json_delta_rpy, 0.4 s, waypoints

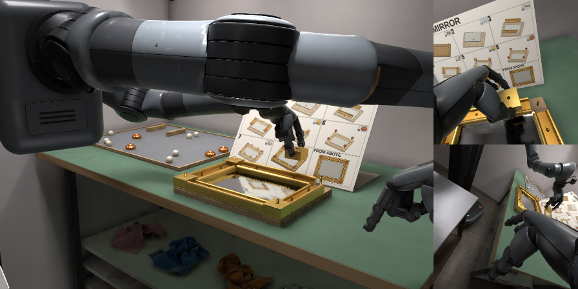R 456 -526 103, -1 1 -100, -10 100 1, 71, tips 17 -13 122, 29 105 124, 6 43 75, -13 40 67. L 640 -82 113, 13 -31 -94, -86 -51 5, 25, tips 16 -17 124, 26 -72 125, 6 -45 63, -13 -42 56. Base. Camera -112 -860 393, 53 81 -25, 84 -55 1

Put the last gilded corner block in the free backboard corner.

{"right": {"position": {"x": -0.1, "y": 0.1, "z": 0.4}, "rotation": {"roll": 0.1, "pitch": 0.0, "yaw": 0.0}, "thumb": {"thumb_x": 0.1, "thumb_y": 0.2, "thumb_z": 0.1}, "index": {"index_x": -0.2, "index_y": -0.4, "index_z": 0.0}, "middle": {"middle_x": 0.0, "middle_y": 0.0, "middle_z": -0.1}, "ring": {"ring_x": 0.0, "ring_y": 0.0, "ring_z": -0.1}}, "left": {"position": {"x": 23.0, "y": -64.0, "z": -22.7}, "rotation": {"roll": -0.4, "pitch": -0.2, "yaw": -3.7}, "grip": 0.10, "thumb": {"thumb_x": 3.1, "thumb_y": -18.7, "thumb_z": -3.1}, "index": {"index_x": -1.5, "index_y": 17.8, "index_z": -4.7}, "middle": {"middle_x": 0.0, "middle_y": 0.0, "middle_z": 0.4}, "ring": {"ring_x": 0.2, "ring_y": 0.4, "ring_z": 0.4}}}
